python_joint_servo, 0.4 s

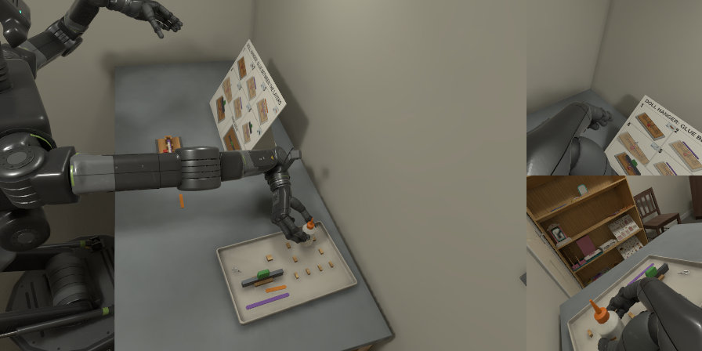R joints 102 26 -133 52 67 -105 -157, 603 -496 69, 37 -80 -47, -91 -42 2, 30, tips 16 22 125, 24 67 126, 6 68 126, -10 43 56, -22 42 51. L joints 80 55 -31 121 59 -90 106, 542 228 330, 46 -64 -61, -78 -63 7, 96, tips 15 12 123, 21 -106 124, 4 -106 125, -13 -107 122, -28 -104 102. Torso joints 179. Base. Camera 151 -847 818, 44 55 -71, 84 -54 9
right.servo_j([1.788, 0.448, -2.322, 0.912, 1.162, -1.829, -2.743])
right.gripper.move(0.030)
right.move_thumb(0.016, 0.022, 0.125)
right.move_index(0.024, 0.067, 0.126)
right.move_middle(0.006, 0.068, 0.126)
right.move_ring(-0.010, 0.043, 0.056)
right.move_little(-0.022, 0.042, 0.051)
left.servo_j([1.395, 0.964, -0.541, 2.105, 1.030, -1.563, 1.856])
left.gripper.move(0.096)
left.move_thumb(0.015, 0.012, 0.123)
left.move_index(0.021, -0.106, 0.124)
left.move_middle(0.004, -0.106, 0.125)
left.move_ring(-0.013, -0.107, 0.122)
left.move_little(-0.028, -0.104, 0.102)
torso.move(0.179)
base.move(0.000, 0.000, 0.000)

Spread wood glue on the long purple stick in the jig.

right.servo_j([1.783, 0.448, -2.320, 0.911, 1.160, -1.823, -2.739])
right.gripper.move(0.016)
right.move_thumb(0.016, 0.034, 0.123)
right.move_index(0.023, 0.062, 0.125)
right.move_middle(0.007, 0.063, 0.125)
right.move_little(-0.021, 0.042, 0.051)
left.servo_j([1.394, 0.965, -0.541, 2.104, 1.030, -1.562, 1.856])
